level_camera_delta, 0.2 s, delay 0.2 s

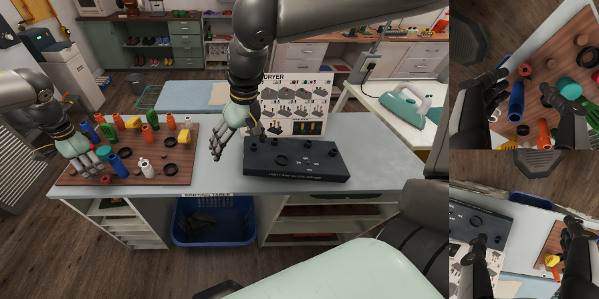R 41 355 353, 0 100 0, -94 0 -33, 126, tips 0 -75 145, 23 74 147, 0 74 147, -23 74 147. L -467 496 387, 0 100 -1, -68 0 73, 53, tips 0 36 145, 23 -34 147, 0 -34 147, -23 -34 147. Base. Camera 1477, 0 73 68, 100 0 0

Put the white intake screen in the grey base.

R500500500 L500565500501501500501t500500500i500500499m500500499r500500499
